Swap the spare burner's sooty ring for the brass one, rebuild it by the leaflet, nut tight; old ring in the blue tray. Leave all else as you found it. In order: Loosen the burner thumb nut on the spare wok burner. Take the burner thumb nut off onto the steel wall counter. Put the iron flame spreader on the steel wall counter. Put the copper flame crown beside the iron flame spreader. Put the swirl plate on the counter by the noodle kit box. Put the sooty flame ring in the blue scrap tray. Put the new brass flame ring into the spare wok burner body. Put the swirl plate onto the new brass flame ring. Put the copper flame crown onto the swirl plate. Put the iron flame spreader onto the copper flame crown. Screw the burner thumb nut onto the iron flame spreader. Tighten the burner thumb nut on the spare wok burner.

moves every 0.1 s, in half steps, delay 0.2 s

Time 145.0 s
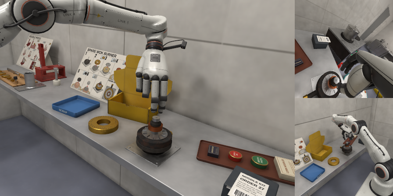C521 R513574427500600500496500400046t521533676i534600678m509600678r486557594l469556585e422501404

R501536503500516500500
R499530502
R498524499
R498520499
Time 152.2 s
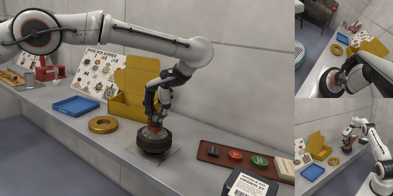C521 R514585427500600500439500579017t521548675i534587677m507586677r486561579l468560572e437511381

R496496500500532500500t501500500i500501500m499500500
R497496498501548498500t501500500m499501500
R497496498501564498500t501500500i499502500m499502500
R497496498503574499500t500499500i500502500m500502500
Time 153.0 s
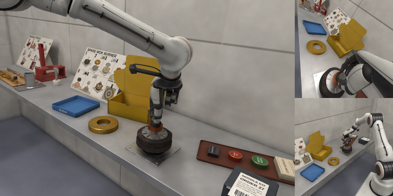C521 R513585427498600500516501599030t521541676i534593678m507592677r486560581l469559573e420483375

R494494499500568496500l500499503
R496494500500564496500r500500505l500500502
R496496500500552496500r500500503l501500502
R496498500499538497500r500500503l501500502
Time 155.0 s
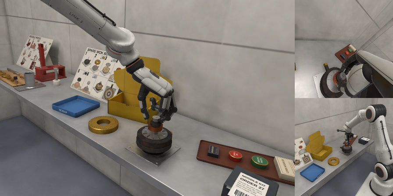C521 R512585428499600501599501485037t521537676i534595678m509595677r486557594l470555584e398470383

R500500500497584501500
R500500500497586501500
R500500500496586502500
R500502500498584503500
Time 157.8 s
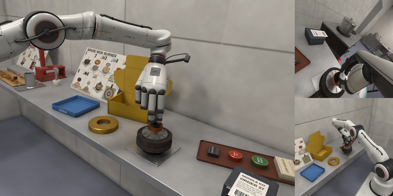C521 R513585428500600500483500401024t522545676i534590678m509591678r486557594l470555584e427512406

R497498498500486500500t501508498i499495499m500496499r500500496
R497496498500462500500t501510497m499496498r500500496l501501496
R497496498500444500500t501511497i499495499r500500496
R496496500501434498500t501514496i499494498m500495498r499501496l500501497
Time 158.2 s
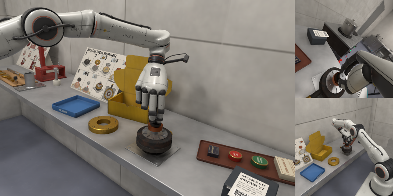C521 R513585428500600500491500400021t522546676i533588678m509589677r486557589l470556580e426510406

R496496500499430497500t501516495i499492497m500495498r499501496l500501497
R494496499499424497500t501517495m500494498r500501496l500501497
R494496499501418498500r500501496l500501497
R495496497501414498500t501517495i499491498m500493498l500501497
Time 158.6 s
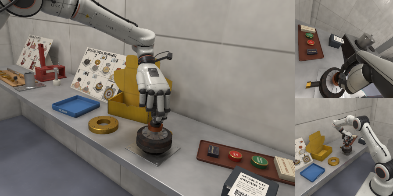C521 R513585428499600500547500412020t522547676i533588677m509588677r486558583l470558575e412487400

R495494497499410497500r499502498
R495494497501412498500
R495496497501422498500
R495496497502434497500i498490497r500502499
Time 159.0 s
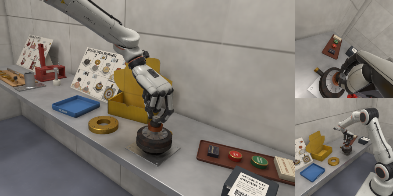C521 R513585428499600499588500453020t522548676i534589678m509589677r486559580l469559573e404476392

R494496499503440499500
R497496498503448499500
R497496498501460498500
R497496498501468498500
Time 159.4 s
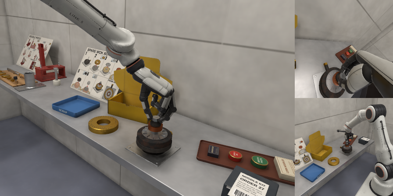C521 R512585428500600499600501505020t521548676i534589678m509589678r486561580l469559572e398470382

R497496498502470501500
R497496498502470501500
R497496498502470501500t502515495m500491496
R497496498500470500500
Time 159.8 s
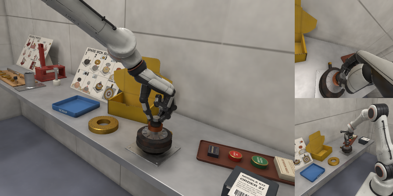C521 R512585427500600499597501526020t521548676i534589678m509589678r486561580l469559572e398469380

R497496498500470500500
R497496498502468501500
R497496498502468501500
R498496499502468501500
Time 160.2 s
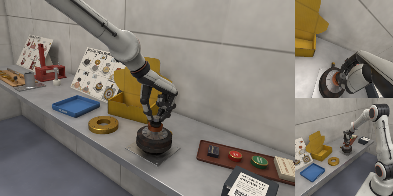C521 R512585427500600499588501547020t521548676i534589678m509589678r486561580l469559572e400469378

R498496499502468501500
R498496499502468501500
R498496499502464501500
R498496499502452501500
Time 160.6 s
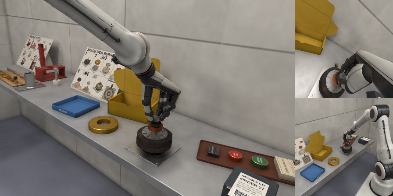C521 R513585427500600499574501567020t521548676i534589678m509589677r486561580l469559572e403471376

R498496499500442500500
R498496499500436500500
R498498499501428503500
R498498499501420503500
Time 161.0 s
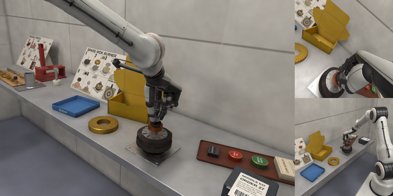C521 R513585427501600499544501590020t521548676i534588678m509589677r486561580l469559572e410475375

R498498499501418503500
R498498499501422503500
R498498499498426503500
R497498501498432503500
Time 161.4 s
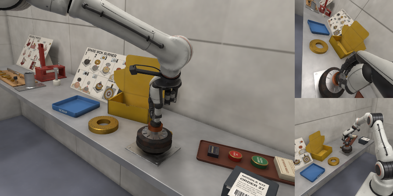C521 R513585427502600500486500599020t521547676i534588678m509589677r486561580l469559572e423487375

R497498501498442503500
R497498501498462503500
hold
hold
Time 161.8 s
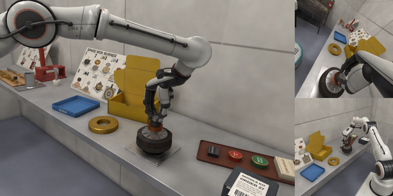C521 R514585427501600501442500581020t521547676i534588678m509588677r486561580l469559572e435506379

R496498500499500502500t502513496i499492497m500495498
Rt502511497i499493498
Rt501508498i499496499m500497499
R497498498498506499500t500502500i500499500m500499500
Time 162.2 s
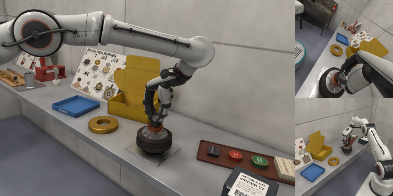C521 R514585427500600501439499579020t521546676i534587677m509588677r486561580l469559572e437511381

R497498498498518499500t500500499i500501500m500501500
R497498498500534500500t500499500i500502500m500501500
R497498498501552498500t501499500i500503500m500502500
R497496498501566498500t501498500i500503500m500503500
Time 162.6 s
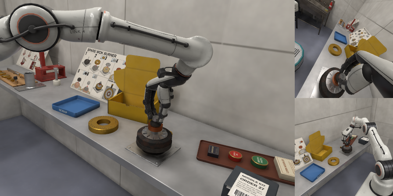C521 R514585427499600499450500587024t520544676i534589678m509590677r486561580l469559572e435505379

R495494497502574497500t501494500i500505500m500505500r500499502l500499502
R495496497502580497500r500500505l501496504
R494496499502584497500r500499506l500499506
R494494499502584497500i500501500r500499504l501499504
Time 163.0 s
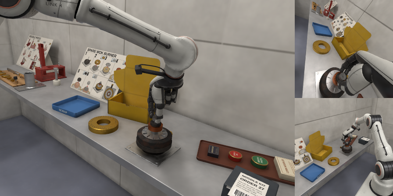C521 R513585427498600499501501600034t521539676i534594678m509595677r486561582l469557574e423487375

R494494499500576496500r500496506l500501505
R496496500500568496500r500497505
R496496500500562496500r500498505l500500502
R496496500500552496500r500500503l501500502
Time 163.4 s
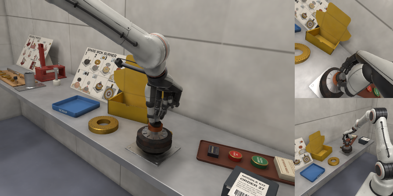C521 R513585427498600500556501583036t521538676i534595678m509595677r486557590l469557581e409475375

R496496500500540496500r500500503
R497496501499532497500l501499502
R498496499497530498500
R497498501498530499500
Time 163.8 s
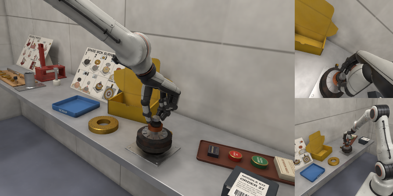C521 R512585427499600501578500562036t521538676i534595678m509595677r486557593l470557583e404471376

R497496501499530497500l500499501
R496496500499530497500
R496496502498530499500
R497498501498528499500
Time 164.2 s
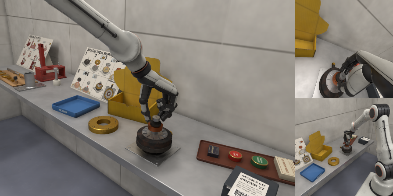C521 R512585427499600501590500543036t521538676i534595678m509595677r486557594l470556584e400470377

R499498502498528499500
R497498501500530500500
R497498501500530500500
R498498499498528499500
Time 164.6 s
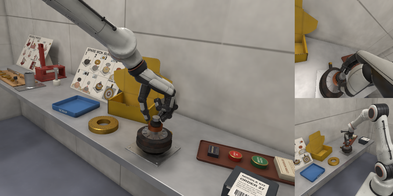C521 R512585428499600500598501521036t521538676i534595678m509595677r486557594l469555585e399469379

R497498501498536499500
R497498501498550499500
R499498502498562499500
R501498503498570499500
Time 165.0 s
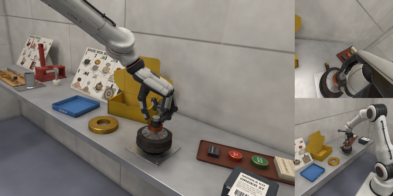C521 R512585427499600501600501495036t521538676i534595678m509595677r486557594l469555585e398470382

R501498503498578499500
R499500502499586502500
R499500502499588502500
R499502502499586502500
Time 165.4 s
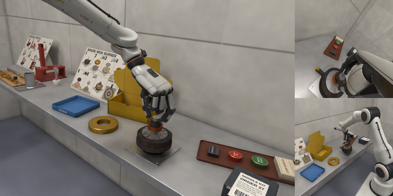C521 R513585428500600501577501436036t521538676i534595678m509595677r486557594l469555585e404477393

R499502502499582502500
R500502500498576503500
R503500499498572503500
R501502498499566502500
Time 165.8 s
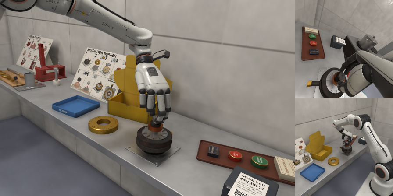C521 R513584428501600501532500405036t521538676i534595678m509595677r486557594l469555585e413488400

R499502497501558503500
R498502499501538503500
hold
hold
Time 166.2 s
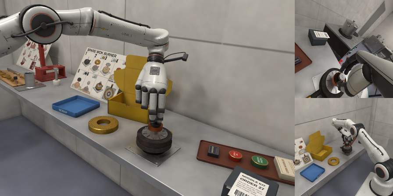C521 R514584428501600500485500401036t521538676i534595678m509595677r486557594l469555585e425508406

hold
Ri500499500m500499500
Rt500503500i500495500m500496500
hold
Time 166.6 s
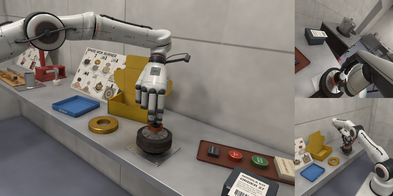C521 R514585428500600500483500401036t521538676i534595678m509595677r486557594l469555585e427513407

Ri500495500m500496500
Rt500503500i500495500m500496500
Ri500495500m500496500
Rt500503501i499500500m500500501
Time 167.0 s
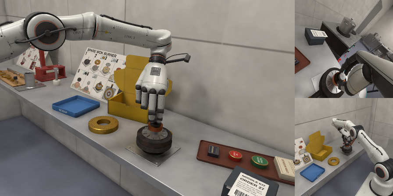C521 R514585428500600500483500401028t522541676i534590678m509590678r486557594l469555585e427513407

Rt500503501m500501500
Rt500504500
Rt500506500
Rt500506498i500496499m500497499r500501499
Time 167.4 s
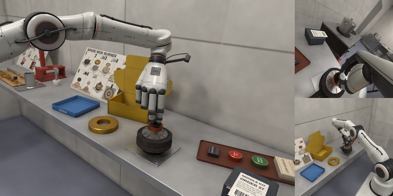C521 R514585428500600500483500401024t522544677i533589678m509590678r486557594l469555585e427513407

Rt501512496i499492498m500493498r500500496l501501497
Rt501519493i498489496m499489496r500500496l501501496
R497498498500482500500t501515495i499492497m499492497r500500496
R496496500500458500500t501513497i499493498m500494498r500500496l501501496
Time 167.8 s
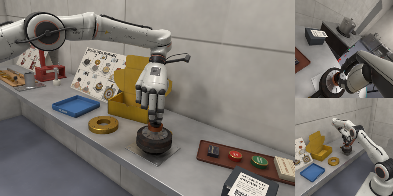C521 R514585428500600500483500401021t522547676i534588678m509589678r486557591l470556583e427513407

R496496500501442498500t501514496r500500496
R496496500501434498500t500516496i499492498m500494498r500501496l501501497
R494496499501428498500t500518494i498491497m500492497r500501496l500501497
R494496499499422497500t500519494i498490497r499501496l500501497
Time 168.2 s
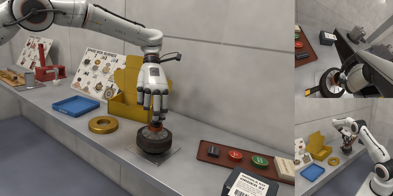C521 R513585428499600500516500401020t522547676i534588678m509588677r486557586l470557578e421500404

R494494499499418497500r499501496l500501497
R495494497501414498500l500501497
R495494497501410498500
R495494497501412498500r500502499
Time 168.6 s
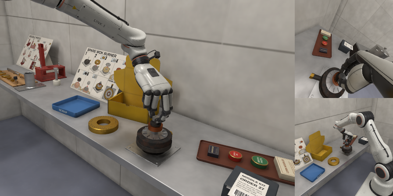C521 R513585428499600499569500428019t522547676i534588678m509588678r486558581l469559574e409482397

R495494497502424497500
R495494497502434497500
R495494497501440498500r499502499
R497494498503450499500
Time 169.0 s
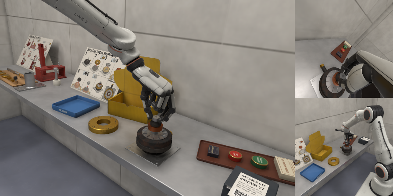C521 R513585428499600499598500481019t522548676i534588678m509589678r486560580l469559573e400472386

R497494498503462499500
R497494498503470499500
R497494498501470498500
R497494498501470498500
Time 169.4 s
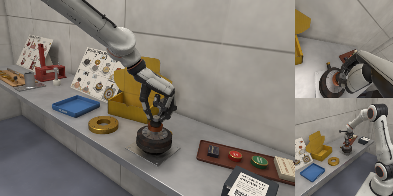C521 R512585428500600499599501516019t522548676i534588678m509589678r485561580l469559572e398469381

R498494496502470501500
R498494496502470501500
R498494496500470500500t501517495m499490496
R498494496500468500500
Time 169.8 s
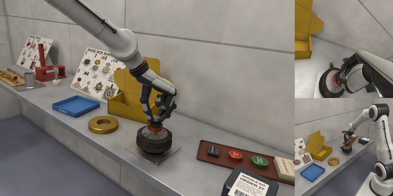C521 R512585427500600499593501538019t522548676i534589678m509589678r485561580l469559572e399469378

R499494497502468501500
R499496497502468501500
R499496497502468501500
R499496497502466501500
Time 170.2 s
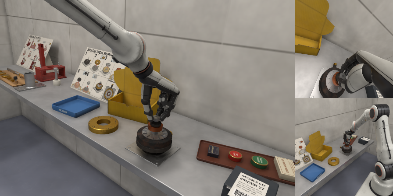C521 R512585427500600499581501558019t522548676i534589678m508589678r485561580l469559572e402470376

R498496499503460499500
R499496497500448500500
R499496497500440500500
R499496497502434501500
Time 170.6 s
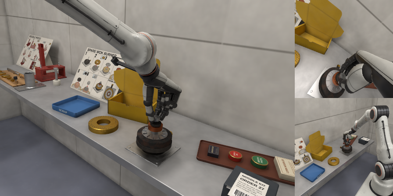C521 R513585427500600499557501583019t522548676i534589678m508589678r485561580l469559572e408474375

R500496500501424503500t499517494
R500496500501416503500
R500498500501418503500
R500498500501424503500
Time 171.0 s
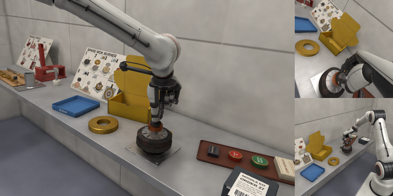C521 R513585427501600499512501599019t522547676i534588678m508588678r485561580l469559572e417481374

R500498500499428502500
R500498500498434503500
R497498501498444503500
R497498501498468503500
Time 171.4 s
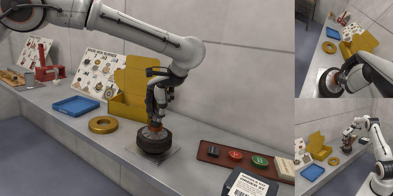C521 R514585427501600501451500587019t522547676i534588678m508588678r485561580l469559572e434503379

hold
hold
Rt499515495i499492497m500493497
Rt499509498i499495499m500496499
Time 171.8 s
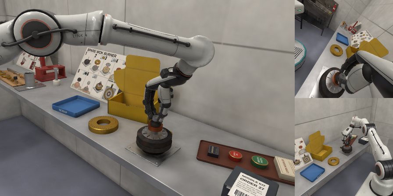C521 R514585427500600500439500579019t522547676i534588678m508588677r485561580l469559572e437511381

R496498500500506500500t500503500i500498500m500499500
R496498500500514500500t501500500i500501500m500501500
R497498498501530498500t501500500i500502500m500501500
R497498498501548498500t501499499i500503500m500502500
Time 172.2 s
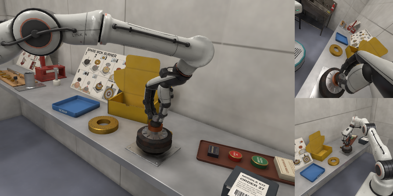C521 R513585427499600500443500582022t521545677i534588678m508589678r485561580l469559572e437509380

R497496498501562498500t501499499i500503500m500502500
R497496498501572498500t500494500i500505500m500506500r500499502l500499502
R497494498502578497500t500494500m500506500r500500505
R494494499503582495500i500503500m500503500r500499506l501497507
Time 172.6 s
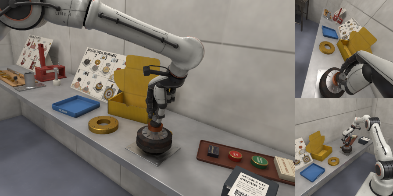C521 R513585427499600499476501597027t522543676i534591678m508591678r485561580l469559572e430497377

R494494499503584495500t500498500r500499504l501499504
R494494499502578497500r501496506l502497505
R494494499500570496500r500497505l501498504
R496494500500564496500r500498505
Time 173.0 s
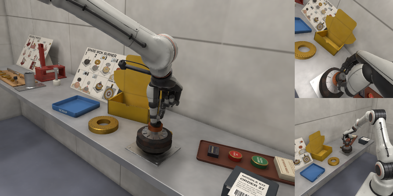C521 R513585427498600500537501593036t521538676i534595678m508596678r486559586l469557578e416480374

R496494500500552496500r500500503l500500502
R497496501499540497500r500500503l500501502
R497498501499532497500
R497496501499530497500l501501502
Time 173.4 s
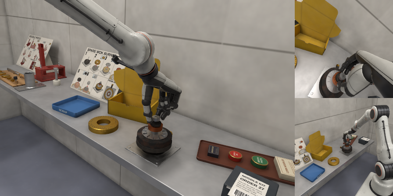C521 R512585427499600501575500566037t521537676i534595678m508596678r486557593l470555583e404471375

R496496500498530499500
R497496501498530499500
R497498501498530499500
R497498501498530499500
